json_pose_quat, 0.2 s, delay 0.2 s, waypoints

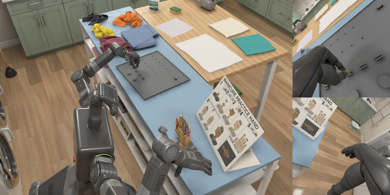R 411 -399 323, 0 0 -100, 100 0 0, 96, tips 15 -12 123, 21 106 124, 4 106 125, -13 107 122, -28 104 102. L 405 667 50, 8 3 -100, -95 -29 -9, 0, tips 15 -39 124, 16 -52 126, 6 -43 73, -10 -40 65, -21 -39 59. Base. Camera 146 -986 1296, 14 72 -68, 97 -24 -5
{"right": {"position": [0.411, -0.399, 0.323], "rotation": [0.001, 0.707, 0.707, 0.002], "gripper": 0.096, "thumb": [0.015, -0.012, 0.123], "index": [0.021, 0.106, 0.124], "middle": [0.004, 0.106, 0.125], "ring": [-0.013, 0.107, 0.122], "little": [-0.028, 0.104, 0.102]}, "left": {"position": [0.405, 0.667, 0.050], "rotation": [0.035, -0.804, 0.594, -0.026], "gripper": 0.000, "thumb": [0.015, -0.039, 0.124], "index": [0.016, -0.052, 0.126], "middle": [0.006, -0.043, 0.073], "ring": [-0.010, -0.040, 0.065], "little": [-0.021, -0.039, 0.059]}, "base": [0.000, 0.000, 0.000]}

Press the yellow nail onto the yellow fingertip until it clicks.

{"right": {"rotation": [-0.001, 0.707, 0.707, -0.001]}, "left": {"position": [0.405, 0.626, 0.100], "rotation": [0.036, -0.804, 0.594, -0.026], "gripper": 0.001, "thumb": [0.016, -0.051, 0.120], "index": [0.018, -0.042, 0.121], "middle": [0.007, -0.043, 0.068], "ring": [-0.010, -0.040, 0.061], "little": [-0.021, -0.039, 0.055]}}
